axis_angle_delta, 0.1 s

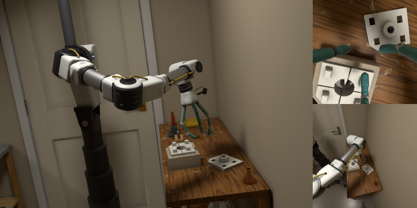R 543 -111 129, 22 -1 -98, -4 -100 0, 58, tips 0 -35 199, 31 18 199, -30 18 199. Base. Camera 615 -1560 633, -17 96 -23, 98 14 -12

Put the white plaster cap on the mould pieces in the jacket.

position: 2.7 -2.1 -0.1; rotation: 0.32 -0.37 -0.87 19.7; gripper: 6.6; thumb: 0.0 -0.4 0.0; index: 0.3 0.2 0.0; middle: -0.4 0.2 0.0
base: 0.0 0.0 0.0
